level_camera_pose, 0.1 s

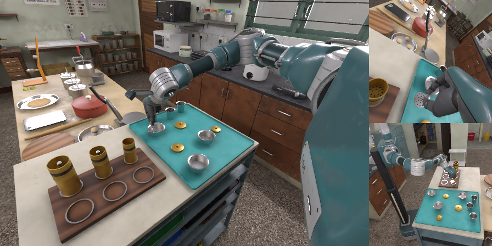R -117 392 587, 0 100 0, -49 0 87, 1, tips 15 35 124, 16 58 125, 6 44 65, -10 42 57, -22 41 52. Base. Camera 559, 3 56 83, 100 -5 0
R471598397500600500451500587001t500500500i500500500m500500500r500500500l500500500 B500500500

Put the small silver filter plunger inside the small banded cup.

R461595388500600500451500587000t501506498i501494498m500500501r500499500
